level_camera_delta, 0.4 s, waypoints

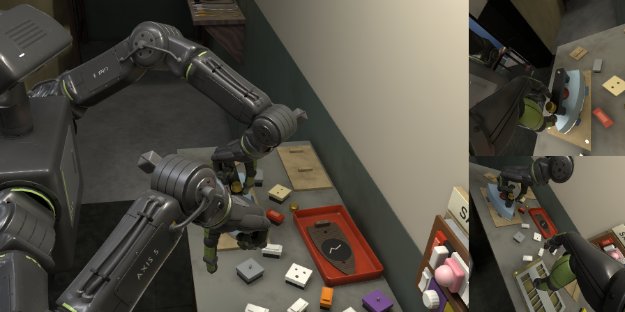R 11 571 590, 0 100 0, 72 0 70, 68, tips 15 5 125, 24 88 126, 6 88 126, -10 40 66, -21 39 59. L 21 654 888, 0 100 0, 71 0 -70, 37, tips 15 -21 124, 24 -73 126, 7 -73 125, -10 -40 66, -21 -39 59. Base. Camera 782, 1 55 84, 100 -3 0

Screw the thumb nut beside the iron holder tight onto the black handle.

R500500499500500500501t500499500i500500500m500501500r500500500l500500500 L500502500500502499490t500495500i500506500m500505500r500500500l500499499 B500500500
